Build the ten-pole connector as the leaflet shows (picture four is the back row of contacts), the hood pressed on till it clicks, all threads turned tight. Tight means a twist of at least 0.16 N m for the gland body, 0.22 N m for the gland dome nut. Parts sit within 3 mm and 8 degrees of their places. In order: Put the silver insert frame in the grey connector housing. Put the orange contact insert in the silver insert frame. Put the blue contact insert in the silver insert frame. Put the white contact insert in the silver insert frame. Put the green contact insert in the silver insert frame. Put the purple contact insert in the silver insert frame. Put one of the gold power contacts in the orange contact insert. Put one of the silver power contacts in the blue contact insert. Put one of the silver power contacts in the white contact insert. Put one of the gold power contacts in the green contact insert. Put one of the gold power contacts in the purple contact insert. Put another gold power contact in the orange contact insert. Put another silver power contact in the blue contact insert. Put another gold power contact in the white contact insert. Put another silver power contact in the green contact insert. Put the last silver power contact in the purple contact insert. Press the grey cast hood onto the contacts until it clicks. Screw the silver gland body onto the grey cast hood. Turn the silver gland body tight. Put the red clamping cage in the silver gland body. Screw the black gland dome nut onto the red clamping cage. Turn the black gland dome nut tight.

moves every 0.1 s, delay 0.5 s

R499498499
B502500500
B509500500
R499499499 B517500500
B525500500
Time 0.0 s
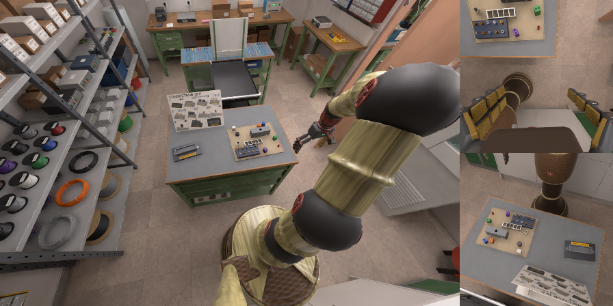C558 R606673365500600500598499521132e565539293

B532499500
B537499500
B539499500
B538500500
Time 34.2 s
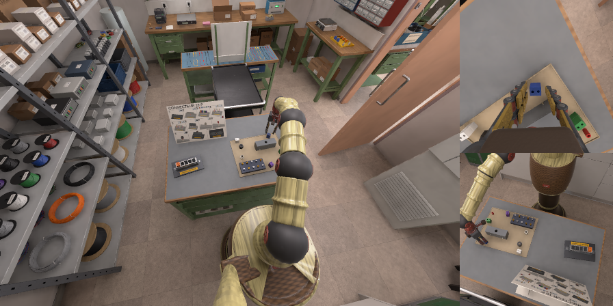C558 R583737450500600500594500465042e565618359

R498498498
R497497497
R497497497
hold
hold
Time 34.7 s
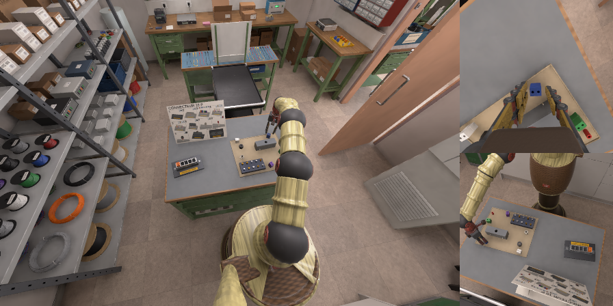C558 R584738450500600500593500464042e565618359

hold
hold
hold
hold
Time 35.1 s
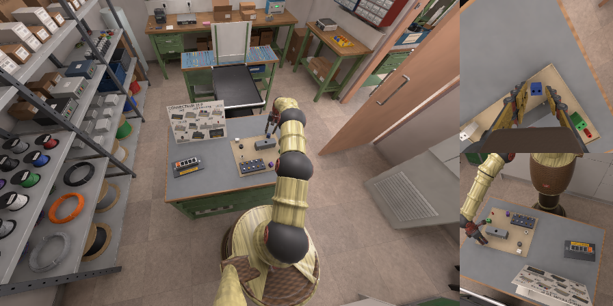C558 R583737450500600500593500464042e564617359

R499501498
R498505498
R498507498
R499507498500499500480
R500506498
R500505498
R499502498
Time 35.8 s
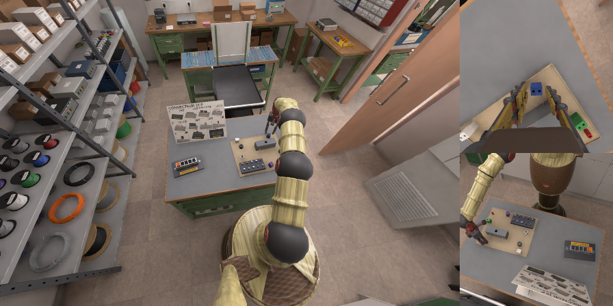C558 R583739450500600500593500464042e564618359

R499500498
hold
R499498498501500499490
R499498498500500499490
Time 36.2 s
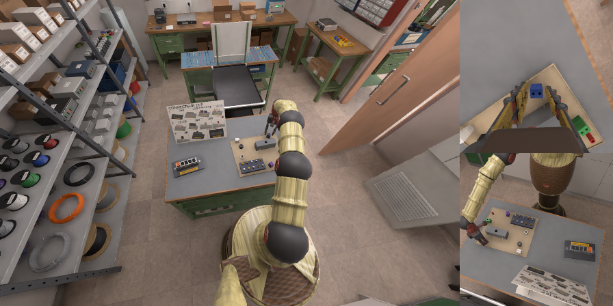C558 R583742450500600500594500465042e564620359

R499498498500500500490
hold
hold
hold
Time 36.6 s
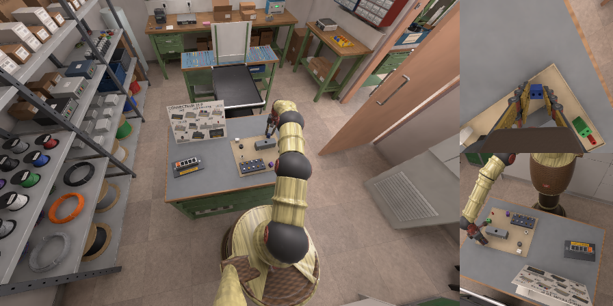C558 R583743450500600500594500465030e565621359

R499493498
R498489498500501500500
R491486496500502500500
R482487491500504500500
